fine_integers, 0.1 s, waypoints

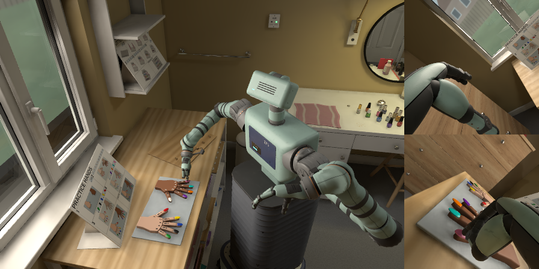R 337 -288 813, 14 28 -95, 65 70 30, 0, tips 17 37 67, 15 40 104, 5 37 63. L 354 364 1250, 38 -18 -91, -82 38 -42, 81, tips 13 10 103, 18 -89 104, 3 -90 105. Base. Camera 783 802 1930, -37 -73 -58, -88 47 -3
33705,-28821,81281,11115,28684,4914,0,1747,3747,6716,1453,3963,10441,471,3694,6295,35383,36361,124986,-15366,24109,-5314,8060,1282,1036,10331,1777,-8906,10425,343,-8955,10524,0,0,0

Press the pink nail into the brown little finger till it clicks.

33706,-28819,80408,11068,28849,4616,0,1745,3756,6709,1420,4057,10501,470,3694,6287,35534,36244,124964,-15382,24120,-5258,8060,1271,1034,10331,1783,-8905,10425,343,-8955,10524,0,0,-1
